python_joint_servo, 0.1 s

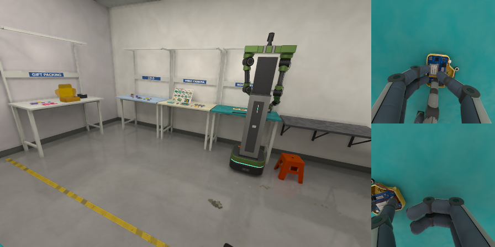R joints 12 -8 77 43 -87 66, 354 -188 812, -3 10 -99, 6 -99 -10, 42, tips 0 -80 143, 12 -22 97, -12 -22 97. L joints -60 2 73 -41 -70 -92, 334 -81 839, -1 1 -100, 96 27 -1, 13, tips 0 15 146, 12 -14 146, -12 -15 147. Torso joints 818. Base. Camera -2362 141 1369, 89 34 -31, 38 -92 5
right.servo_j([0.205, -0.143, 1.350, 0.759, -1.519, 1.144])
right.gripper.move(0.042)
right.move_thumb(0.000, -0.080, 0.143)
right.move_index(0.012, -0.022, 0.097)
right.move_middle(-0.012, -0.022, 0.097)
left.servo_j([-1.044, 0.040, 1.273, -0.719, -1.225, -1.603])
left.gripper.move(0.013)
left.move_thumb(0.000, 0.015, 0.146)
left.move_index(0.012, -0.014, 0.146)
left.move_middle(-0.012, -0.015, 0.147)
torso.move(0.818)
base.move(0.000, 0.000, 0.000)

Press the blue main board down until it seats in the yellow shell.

right.servo_j([0.196, -0.137, 1.329, 0.740, -1.492, 1.143])
right.gripper.move(0.029)
right.move_thumb(0.000, -0.075, 0.146)
left.servo_j([-1.043, 0.041, 1.273, -0.718, -1.225, -1.605])
left.move_thumb(0.000, 0.016, 0.145)
left.move_middle(-0.012, -0.014, 0.146)
